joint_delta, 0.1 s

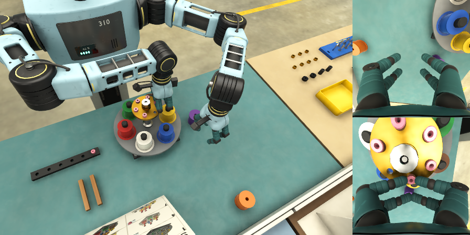R joints 99 -8 -93 86 -82 87 104, 344 137 159, 0 0 -100, -99 17 0, 10, tips 19 -13 108, 19 13 107, -19 6 108, -19 -6 108. L joints 89 46 -81 89 -91 99 -127, 521 228 179, 0 -1 -100, -98 -18 0, 40, tips 19 28 131, 19 -29 131, -19 -28 131, -19 28 131. Torso joints 727. Base. Camera 751 -51 783, -45 29 -84, 44 89 7

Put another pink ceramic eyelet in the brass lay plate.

R502500503500502502500490t500504498i500493497m500494496r500506496 L500500500500500500500499i500500500m500499500r500500500 B500500500
